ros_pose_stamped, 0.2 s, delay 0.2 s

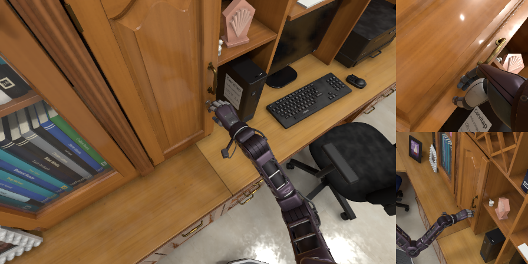R 356 -639 264, 52 -53 -67, 48 -47 74, 20, tips 12 21 104, 18 52 104, 3 56 105, -10 58 102, -24 59 92. Camera 295 -199 873, 13 -50 -86, -98 -21 -3
pose: {position: {x: 0.3556, y: -0.6386, z: 0.2645}, orientation: {x: 0.845, y: 0.349, z: 0.152, w: 0.375}}
gripper: {position: 0.0201}
thumb: {thumb_x: 0.0124, thumb_y: 0.0210, thumb_z: 0.1044}
index: {index_x: 0.0177, index_y: 0.0516, index_z: 0.1039}
middle: {middle_x: 0.0029, middle_y: 0.0558, middle_z: 0.1051}
ring: {ring_x: -0.0104, ring_y: 0.0585, ring_z: 0.1023}
little: {little_x: -0.0235, little_y: 0.0595, little_z: 0.0921}

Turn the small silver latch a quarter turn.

pose: {position: {x: 0.3598, y: -0.6430, z: 0.2702}, orientation: {x: 0.845, y: 0.349, z: 0.153, w: 0.376}}
gripper: {position: 0.0269}
thumb: {thumb_x: 0.0123, thumb_y: 0.0212, thumb_z: 0.1039}
index: {index_x: 0.0170, index_y: 0.0609, index_z: 0.1056}
middle: {middle_x: 0.0038, middle_y: 0.0596, middle_z: 0.1053}
ring: {ring_x: -0.0105, ring_y: 0.0584, ring_z: 0.1023}
little: {little_x: -0.0235, little_y: 0.0593, little_z: 0.0921}
